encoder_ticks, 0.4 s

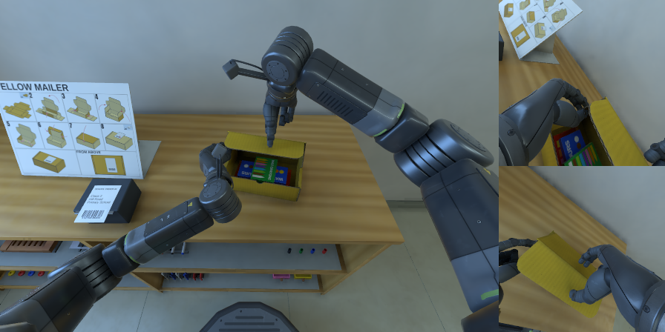R joints 82 20 -65 90 59 -104 66, 514 -55 205, -27 3 -96, 96 -11 -27, 60, tips 15 9 125, 23 84 126, 7 84 126, -10 40 66, -22 39 59. L joints 35 21 -59 112 -29 -85 152, 538 66 133, 84 -44 -31, -43 -90 10, 0, tips 15 -41 124, 24 -52 124, 6 -54 125, -10 -43 56, -22 -42 51. Torso joints 303. Base. Head 0 47. Camera 88 0 571, 66 0 -75, 0 -100 0
2979,2271,1308,3069,2716,868,2800,60,15,9,125,23,84,126,7,84,126,-10,40,66,-22,39,59,2447,2284,1378,3323,1722,1076,3781,0,15,-41,124,24,-52,124,6,-54,125,-10,-43,56,-22,-42,51,303,0,0,2048,2048,2582

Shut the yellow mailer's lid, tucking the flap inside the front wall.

2978,2279,1281,3064,2724,899,2806,60,15,10,125,24,85,125,6,85,126,-10,40,66,-21,39,58,2447,2287,1379,3324,1728,1080,3781,0,21,-82,98,19,-36,117,5,-34,113,-10,-43,56,-22,-42,51,303,0,0,2048,2048,2582
